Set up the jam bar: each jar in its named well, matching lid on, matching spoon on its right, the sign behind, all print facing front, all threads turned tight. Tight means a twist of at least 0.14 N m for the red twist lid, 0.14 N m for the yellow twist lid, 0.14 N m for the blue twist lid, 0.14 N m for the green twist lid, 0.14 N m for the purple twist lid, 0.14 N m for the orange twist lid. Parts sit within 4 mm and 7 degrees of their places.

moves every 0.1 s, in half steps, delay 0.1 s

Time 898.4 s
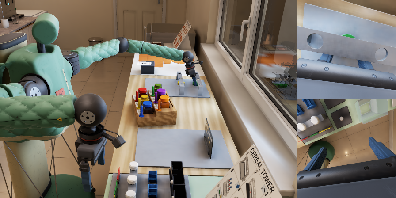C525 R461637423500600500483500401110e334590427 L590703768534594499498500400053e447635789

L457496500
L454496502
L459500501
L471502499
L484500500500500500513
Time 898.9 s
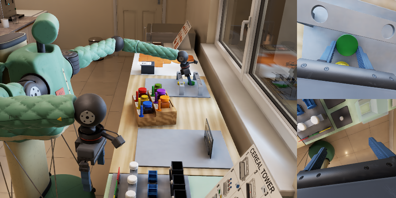C525 R461637423500600500483500401110e334590427 L580703769535594500498500400053e438635794

L492498500
hold
hold
L498496500500500502500
L500496500499500514500
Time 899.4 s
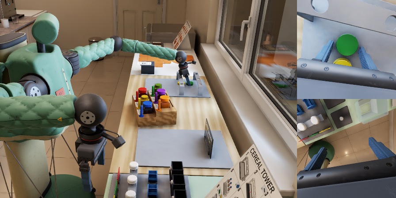C525 R461637423500600500483500401110e334590427 L578703769534594500498500400066e436635795

L502496500500500525500
L504498499501500529500
L502500499501500531500
Re511500498 L500500498501500531500e567492458
L500500500502500527500
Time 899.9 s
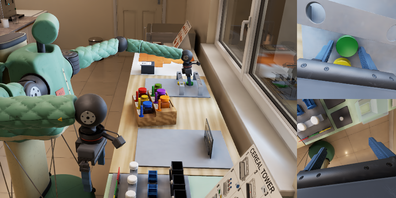C525 R461637423500600500483500401110e334590427 L579704769514599499498500400066e447635789

L500496500502500517500
hold
hold
hold
L502498500
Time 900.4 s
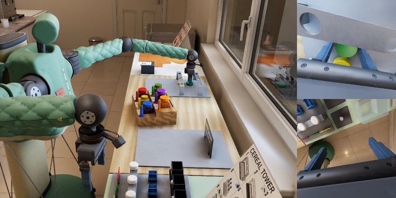C525 R461637423500600500483500401110e334590427 L579704769500600500498500400066e454633784

L502498500500500500476
hold
hold
hold
hold
